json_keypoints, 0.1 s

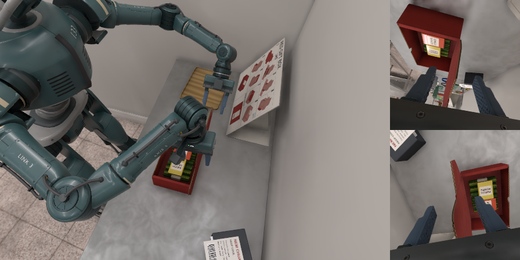R 533 -103 1019, 10 0 -99, -99 -2 -10, 64. L 531 165 941, -1 -68 -73, 100 1 -2, 60. Base. Camera 595 -441 1658, -12 56 -82, 96 27 5
{"right": {"points": [520.8, -102.5, 1138.6, 574.8, -102.1, 1023.5, 491.4, -104.1, 1014.9]}, "left": {"points": [531.5, 246.6, 1029.1, 570.8, 165.6, 940.2, 490.4, 164.5, 942.0]}, "base": [0.0, 0.0, 0.000]}

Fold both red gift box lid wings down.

{"right": {"points": [520.2, -62.4, 1138.5, 574.7, -62.1, 1023.7, 491.4, -64.1, 1014.7]}, "left": {"points": [531.5, 230.6, 1015.1, 570.7, 149.9, 925.8, 490.4, 148.1, 928.3]}, "base": [0.0, 0.1, 0.000]}
